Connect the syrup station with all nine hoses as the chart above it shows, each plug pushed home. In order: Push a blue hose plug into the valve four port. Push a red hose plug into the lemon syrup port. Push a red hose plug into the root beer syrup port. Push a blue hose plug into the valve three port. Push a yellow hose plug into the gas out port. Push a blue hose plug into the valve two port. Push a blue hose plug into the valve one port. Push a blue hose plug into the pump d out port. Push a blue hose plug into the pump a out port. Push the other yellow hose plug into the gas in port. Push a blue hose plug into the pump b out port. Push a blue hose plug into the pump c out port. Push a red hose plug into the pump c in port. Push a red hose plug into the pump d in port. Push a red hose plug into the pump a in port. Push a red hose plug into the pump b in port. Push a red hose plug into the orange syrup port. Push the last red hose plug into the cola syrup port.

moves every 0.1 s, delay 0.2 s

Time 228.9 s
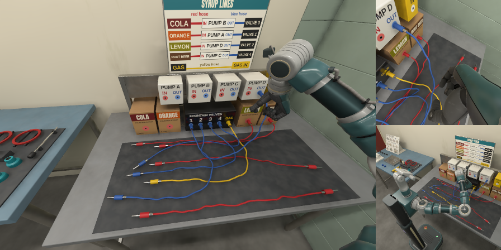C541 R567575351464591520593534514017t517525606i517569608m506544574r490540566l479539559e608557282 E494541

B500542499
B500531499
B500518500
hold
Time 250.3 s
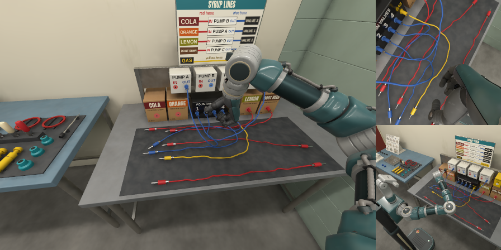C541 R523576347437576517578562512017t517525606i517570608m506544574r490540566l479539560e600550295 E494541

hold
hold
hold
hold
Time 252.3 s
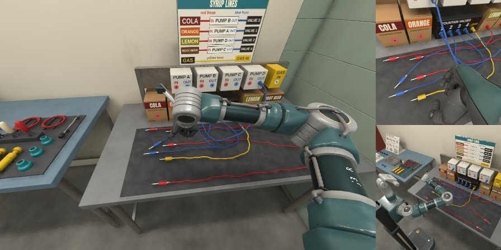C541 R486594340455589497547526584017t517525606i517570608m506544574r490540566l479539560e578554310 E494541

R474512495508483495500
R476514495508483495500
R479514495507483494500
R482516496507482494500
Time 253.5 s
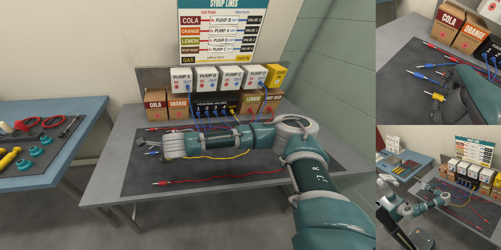C541 R479624341474597499495500600017t517525606i517570608m506544574r490540566l479539560e575565311 E494541

R513503505
hold
hold
hold
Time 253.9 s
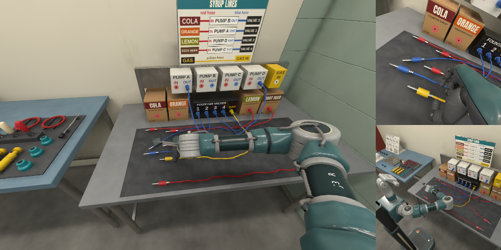C541 R486626343474597499495500600017t517525606i517570608m506544574r490540566l479539560e581565308 E494541

R489513503503498500500
R480526506505496500500
R482532505504496500500
R491528502e491515501
R497517500
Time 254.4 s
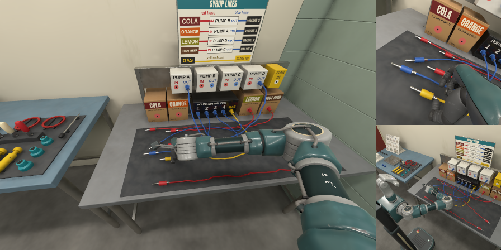C541 R480634345474597502491496600017t517525606i517570608m506544574r490540566l479539560e576571309 E494541

R499507499
hold
hold
R499500499
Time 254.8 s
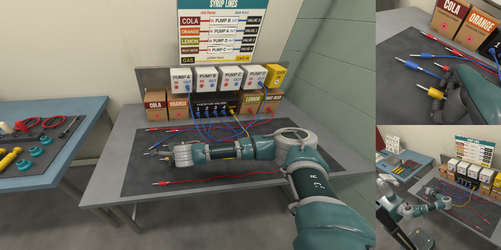C541 R480639346474596502491495599017t517525606i517570608m506544574r490540566l479539560e575573309 E494541

hold
R499501499
R499503499
R499504499
R499504499
R500504499
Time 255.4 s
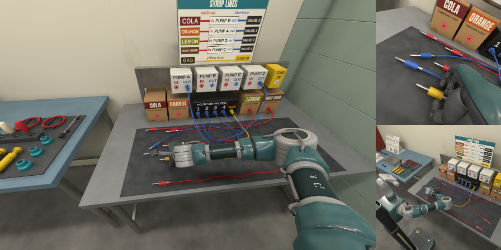C541 R479639346474596502491495599017t517525606i517570608m506544574r490540566l479539560e575574309 E494541

R500504499
R499501499
R499500500
Rt500500501
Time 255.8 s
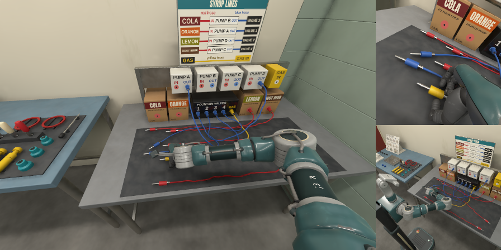C541 R479640346474596502491495599016t517525606i517570608m506544574r490540566l479539560e575574309 E494541

Rt500500501
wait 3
R499500499
R499499499
hold
hold
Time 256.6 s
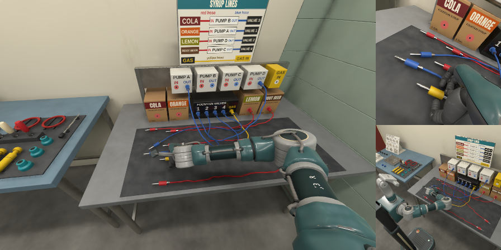C541 R479640346474596502491495599017t517525607i517570608m506544574r490540566l479539560e575574309 E494541

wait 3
R500501499
R501501499
hold
hold
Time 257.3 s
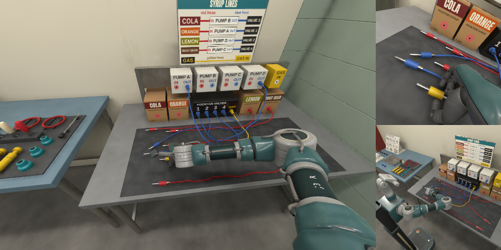C541 R480640346474596502491495599017t517525607i517570608m506544574r490540566l479539560e575574309 E494541

hold
Rt500505500i500495500
hold
Ri501495500
Ri501495500
Ri500495500
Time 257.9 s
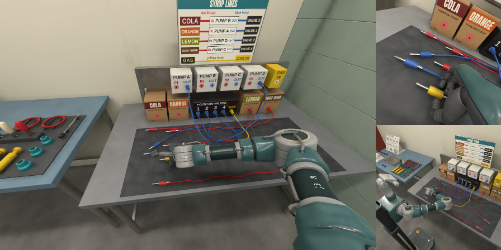C541 R480640346474596502491495599011t517529607i517566608m506544574r490540566l479539560e575574309 E494541

Rt500501500i500495500
Rt500503500i500495500
Rt500501499i500499499
Rt501508496i502491495m500500499r500500499l500500499
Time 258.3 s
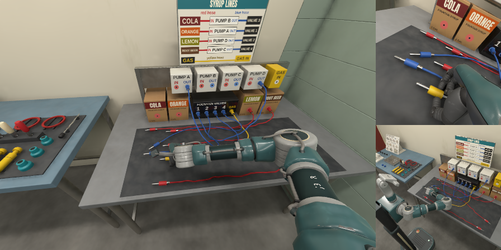C541 R480640346474596502491495599007t517530607i518560609m506544574r490540566l479539560e575574309 E494541

Rt502517490i503484489m500500497r500500497l501500497
Rt503523486i505479485
Rt503522488m500500497r500500497
R499494499t504522487i503478486m500500497r500500497l501500498
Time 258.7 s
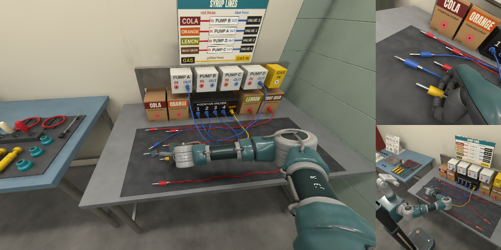C541 R480640346474596502491495599004t517532605i520559607m506544572r490540564l479539558e575574309 E494541

R499483498t503522488m500500497l501500498
R498471496m500500497r500500497l500500498
R496463492t503522487m500500497r500500497l500500498e503479503
R495459489e500475504
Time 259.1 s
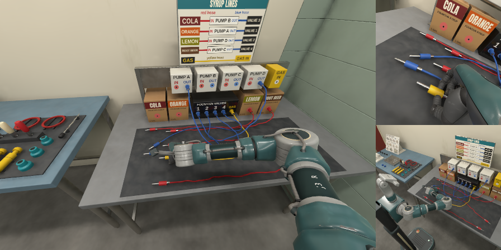C541 R480633345474596503491495599003t518533606i518559608m506544568r490540561l479539555e576571309 E494541

R495457488m500500497r500501497l500501498e499473504
R495457488
R494456488
R495466490m500501498r499501499l500501499
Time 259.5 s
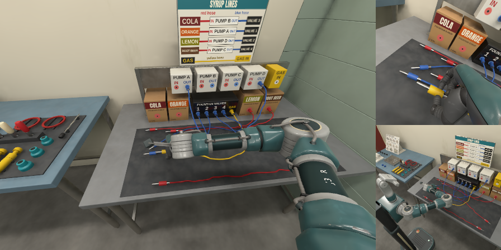C541 R478615341474596503491495599003t518534606i518559608m506544565r490541557l479540553e576561311 E494541

R497484494
R499497498
Ri505478484r500502499l500501499
hold
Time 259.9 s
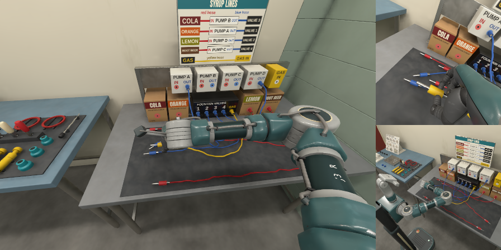C541 R477606338474596502491495599003t518534606i518559608m506545563r490541557l478541552e575556311 E494541

B501498500
B503492500
B506484500
B509475501
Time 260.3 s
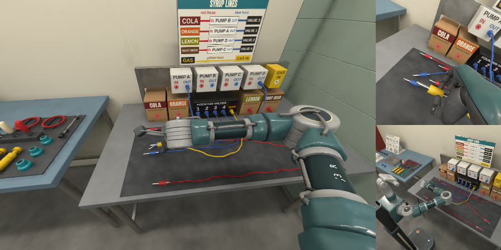C541 R477606339474597502491495599003t518534606i518559608m506545563r490543556l478542551e575556311 E494541

B512467501
B514460501
B516454501
B518449501
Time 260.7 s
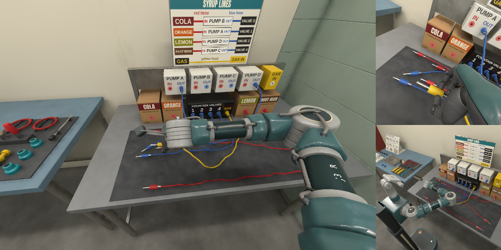C541 R477606339474597502491495599003t518534606i518559608m506545563r490543556l478542551e576556312 E494541

B519446501
B520444501
B520443501
Rt502523486i505477484 B520444501
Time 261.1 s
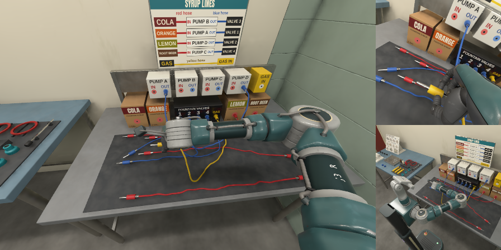C541 R477606339474596502491495599003t518534606i518559608m506545563r490543556l478542551e573556310 E494541

B519446501
B518450502
B517455502
B514461501
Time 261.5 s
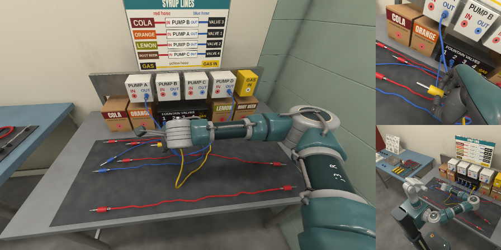C541 R477606339474596502491495599003t518534606i518559608m506545563r490543556l478542551e575556311 E494541

B512467500
B509474500
B506483500
B503492501
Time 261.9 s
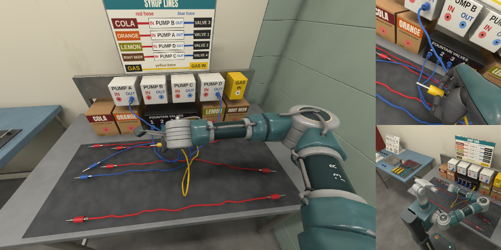C541 R477606338474596502491495599003t518534606i518559608m506545563r490543556l478542551e575556311 E494541

hold
hold
hold
hold
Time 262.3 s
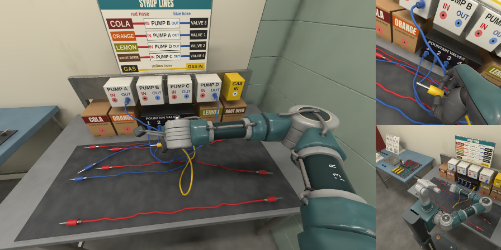C541 R477606338474597502491495599003t517534606i518559608m506545563r490543556l478542551e575556312 E494541

hold
hold
hold
R509498498498504501500
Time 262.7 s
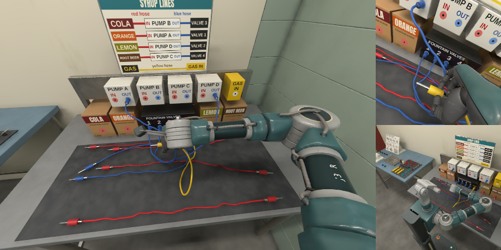C541 R477606339474596502491495599003t517534606i518559608m506545563r490543556l478542551e575556311 E494541

R519495496496509503500
R529492494495514505500
R533491493494516505500
R535491494493517505500e528494485
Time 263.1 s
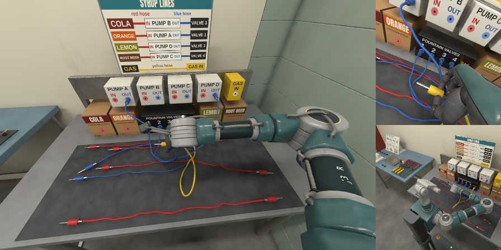C541 R484604337470595501503500600003t517534606i518559608m506545563r490543556l478542551e581557309 E494541

R535491494492517506500
R535491494492517506500
R535491493493517505500
R534491493493516505500
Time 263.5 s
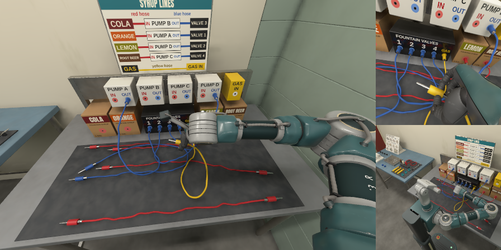C541 R501599335461592500530513595003t517534606i518559608m506545563r490543556l478542551e593555301 E494541

R535490493493516505500
R535491494493517505500
R535491493493517505500e523493474
R535491493492517505500
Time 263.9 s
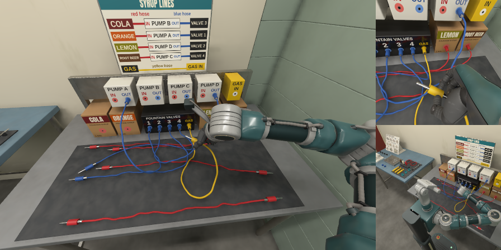C541 R515595332454589501550525583003t517534606i518559608m506545563r490543556l478542551e603555292 E494541

R535490494492517505500
R535490496493517506500
R535491497493517506500
R535491499493516505500
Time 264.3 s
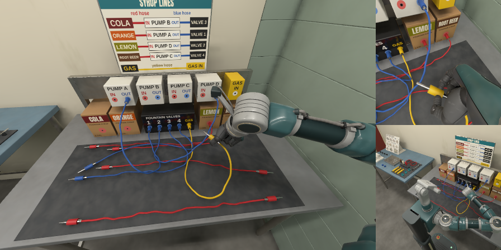C541 R530590331447585504566538564003t517534606i518559608m506545563r490543556l478542551e612552280 E494541

R534491503493516505500
R534491508493517505500
R534491513493517505500
R533491522493517505500e503497494
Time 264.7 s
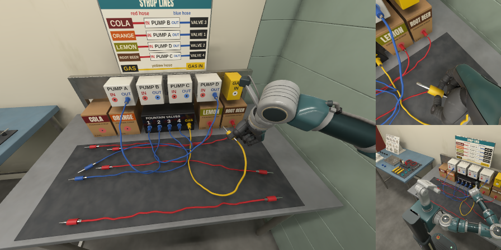C541 R545586333442581509576549542003t517534606i518559608m506545563r490543556l478542551e618552271 E494541

R532492531493516505500e498494503
R529493540493515505500
R525494545494513504500
R518496548496511503500
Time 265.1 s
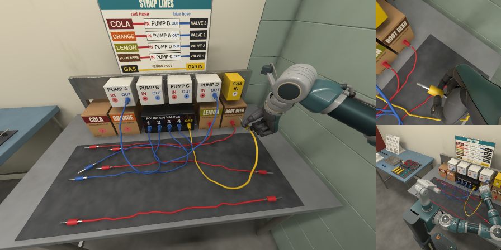C541 R558583348439578514579559519003t517534606i518559608m506545563r490543556l478542551e617551271 E494541

R512497548497508502500
R505500544499505501500
R499502539500503500500
R497502531
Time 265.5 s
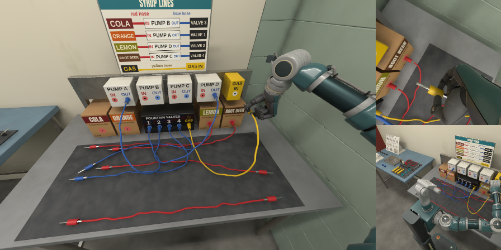C541 R563582365438576517578562508003t517534606i518559608m506545563r490543556l478542551e610550283 E494541

R496501523
R497501512
hold
hold
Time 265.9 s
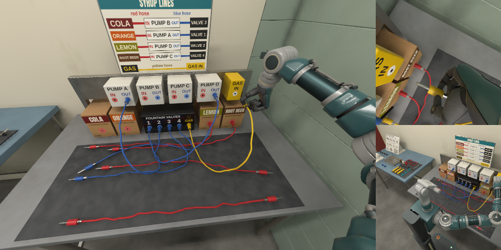C541 R562582376438576518578562507003t517534606i518559608m506545563r490543556l478542551e604550291 E494541

hold
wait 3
R498499498
hold
hold
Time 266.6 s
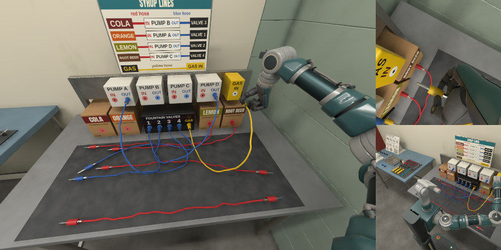C541 R562582376438576518578562508003t517534606i518559608m506545563r490543556l478542551e604550291 E494541

hold
R498503513499501500500
R496505527498502499500
R494505531498502499500e474494523
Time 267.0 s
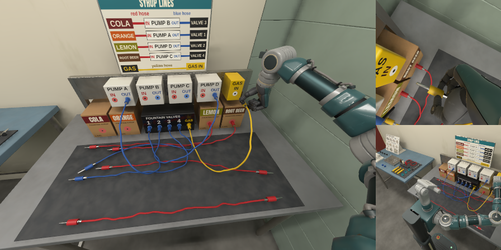C541 R562582378438576518578562507003t517534606i518559608m506545563r490543556l478542551e602550293 E494541

R495503524
R498500512
R499501503
hold
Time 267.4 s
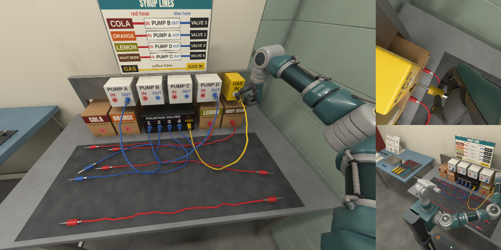C541 R560584388439577518579561504003t517534606i518559608m506545563r490543556l478542551e594548300 E494541

hold
hold
R498500500
R498500501
R498500502
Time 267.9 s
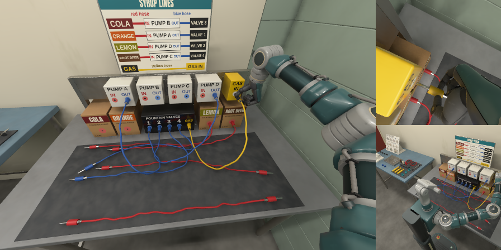C541 R560584389439577518579561505003t517534606i518559608m506545563r490543556l478542551e593549300 E494541

R499500503
R499500504
R499500504
R498499504
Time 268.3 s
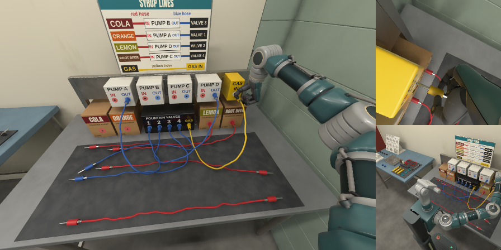C541 R560584390439577518579561505003t517534606i518559608m506545563r490543556l478542551e592548301 E494541

R498500504
R498500504
R499500504
R499500504
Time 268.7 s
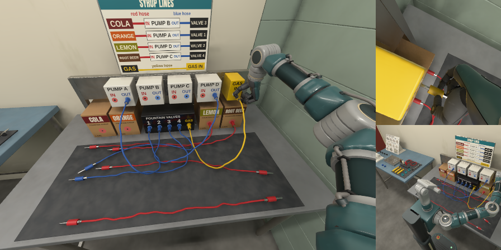C541 R559584392439577518579561504003t517534606i518559608m506545563r490543556l478542551e590548303 E494541

R499500498
hold
hold
hold
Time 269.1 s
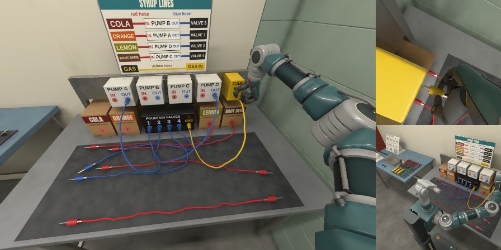C541 R560584392439577518579561504003t517534606i518559608m506545563r490543556l478542551e590548303 E494541

R498500499
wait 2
R498500500
R498499501
R497499504
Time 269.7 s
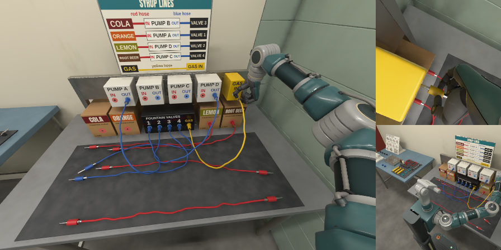C541 R559584392439577518579561504003t517534606i518559608m506545563r490543556l478542551e589548303 E494541

R496499507500500500500
R496500509
R496500509
R496500510
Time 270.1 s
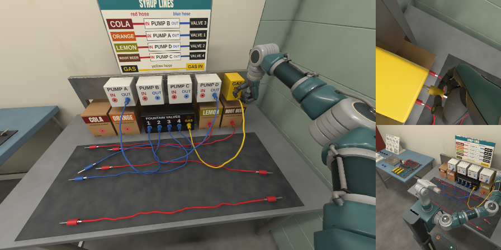C541 R559584395439577518579561504003t516534606i518560608m506545563r490543556l478542551e587548305 E494541

R495500512t506522486
R495500514
R496500512
R496500507
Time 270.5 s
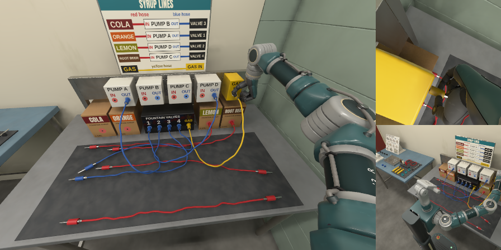C541 R559584398439577518579561504003t516534605i518559608m506545563r490543556l478542551e582547308 E494541

hold
hold
R497500503
R499500499
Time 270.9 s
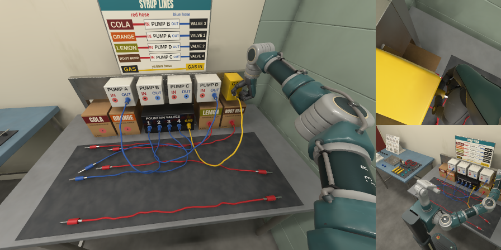C541 R559584399439577518579561503003t515534605i518560608m506545563r490543556l478542551e581547309 E494541

R499500496
R500500494
R499500495
hold
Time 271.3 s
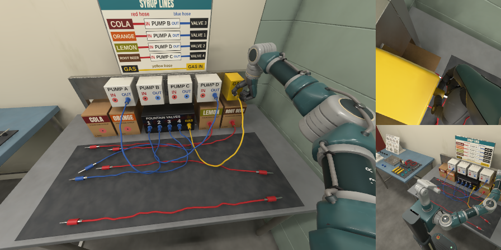C541 R559584397439577518579561504003t517534606i518559608m506545563r490543556l478542551e584548306 E494541

Rt502523486
hold
R499500498 B500500500
hold
hold
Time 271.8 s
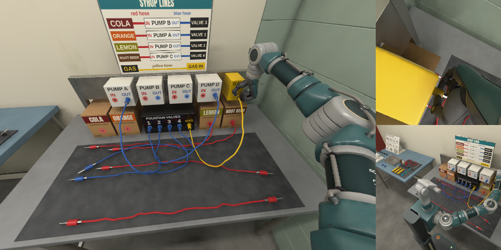C541 R559584397439577518579562504003t517534606i518559608m506545563r490543556l478542551e585548306 E494541

hold
Rt502520489i504479487
Rt501509496i502490496
Rt500499500i500499500
Rt500499500i500501500
Rt500498500i499501499
Rt500498500i500501499
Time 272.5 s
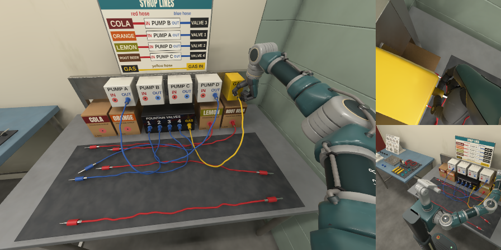C541 R559584397439577518579562504006t517532606i518562609m506545563r490543556l478542551e585548306 E494541

Rt499495501i499504499m500500501
Rt499491502i499508499m500499505r500499502l500499501
Rt500493501i499508499m500498507r500498506l501498505
Rt500497499i499504499m500498508r500498505l500498504
